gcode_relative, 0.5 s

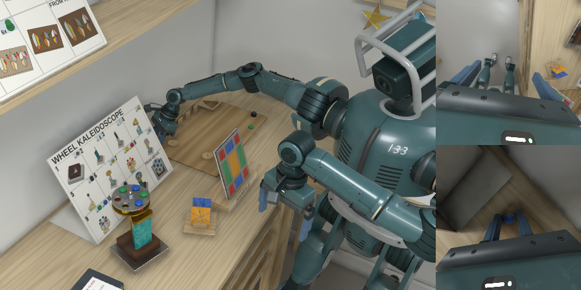R 210 -777 27, 43 -10 -90, -24 -97 0, 33. L 415 -31 339, 0 0 -100, 0 -100 0, 110. Base. Camera 1119 415 1145, -58 -55 -60, -72 69 6

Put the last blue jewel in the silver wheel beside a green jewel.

T1 G91 G1 X0.0 Y0.0 Z0.0 A0.0 B0.0 C0.0 S14.9
